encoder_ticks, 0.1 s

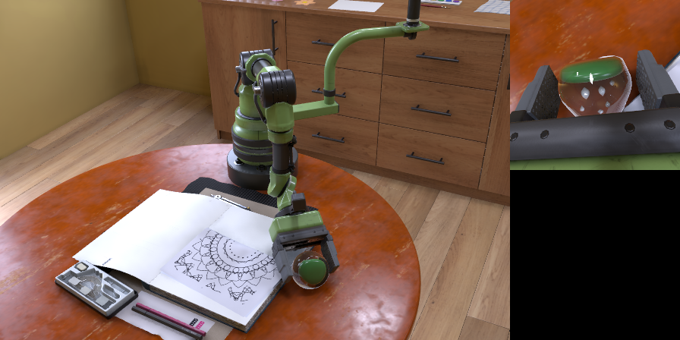R joints 6 73 110 14 -74 -166, 421 -24 38, 87 2 -50, 8 -99 9, 81. Camera 1156 -281 736, -83 19 -52, 25 97 -6
2116,2877,3299,2202,1202,164,81

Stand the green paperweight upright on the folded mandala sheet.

2116,2877,3299,2202,1202,164,41
